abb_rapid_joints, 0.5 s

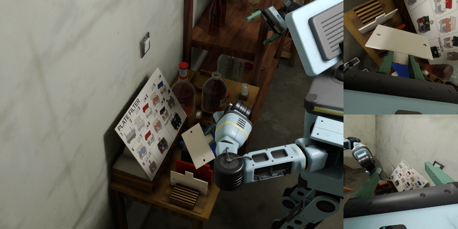R joints 59 59 -13 130 -79 47 -26, 393 -169 578, 47 88 -7, 81 -40 43, 110. L joints 96 45 -94 127 56 -88 -43, 434 183 253, 47 8 -88, 71 -62 33, 35. Torso joints 510. Base. Camera 67 1290 1544, 31 -64 -71, -90 -44 0
T_ROB_R: MoveAbsJ [58.7,58.6,-13.3,130.1,-78.9,47.3,-25.8], vmax, fine, tool0;
T_ROB_R: g_MoveTo 110.0;
T_ROB_L: MoveAbsJ [96.1,45.1,-93.7,127.5,55.9,-88.0,-43.3], vmax, fine, tool0;
T_ROB_L: g_MoveTo 35.0;
Set_torso [510.3];
Set_base [0.0,0.0,0.0];

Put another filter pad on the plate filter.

T_ROB_R: MoveAbsJ [58.7,58.6,-13.3,130.1,-78.9,47.3,-25.9], vmax, fine, tool0;
T_ROB_L: MoveAbsJ [93.6,31.6,-104.6,128.8,35.7,-96.4,-42.4], vmax, fine, tool0;
T_ROB_L: g_MoveTo 30.2;
